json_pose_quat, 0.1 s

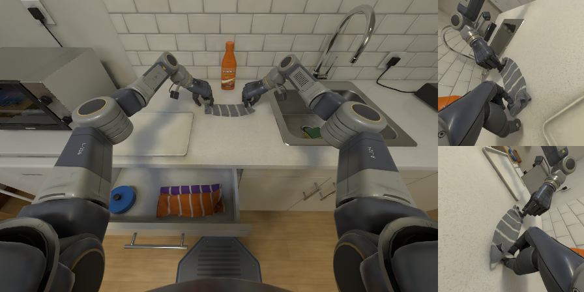R 709 -141 931, 29 3 -96, 1 100 4, 0, tips 14 36 125, 16 52 126, 6 45 63, -10 43 56, -22 42 51. L 713 67 937, 30 -4 -95, 1 100 -4, 22, tips 15 -21 124, 15 -73 125, 7 -44 74, -10 -41 66, -22 -40 59. Base. Head 0 52. Camera 111 0 1369, 62 0 -79, 0 -100 0
{"right": {"position": [0.709, -0.141, 0.931], "rotation": [0.149, 0.008, 0.989, 0.019], "gripper": 0.000, "thumb": [0.014, 0.036, 0.125], "index": [0.016, 0.052, 0.126], "middle": [0.006, 0.045, 0.063], "ring": [-0.010, 0.043, 0.056], "little": [-0.022, 0.042, 0.051]}, "left": {"position": [0.713, 0.067, 0.937], "rotation": [0.149, 0.001, 0.989, -0.021], "gripper": 0.022, "thumb": [0.015, -0.021, 0.124], "index": [0.015, -0.073, 0.125], "middle": [0.007, -0.044, 0.074], "ring": [-0.010, -0.041, 0.066], "little": [-0.022, -0.040, 0.059]}, "base": [0.000, 0.000, 0.000], "head": [-0.001, 0.900]}

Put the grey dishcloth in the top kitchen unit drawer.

{"right": {"thumb": [0.016, 0.051, 0.120], "index": [0.019, 0.038, 0.121], "ring": [-0.011, 0.044, 0.055], "little": [-0.021, 0.042, 0.051]}, "left": {"position": [0.712, 0.061, 0.947], "thumb": [0.015, -0.020, 0.124], "index": [0.015, -0.072, 0.125], "middle": [0.007, -0.044, 0.075], "little": [-0.021, -0.039, 0.060]}}
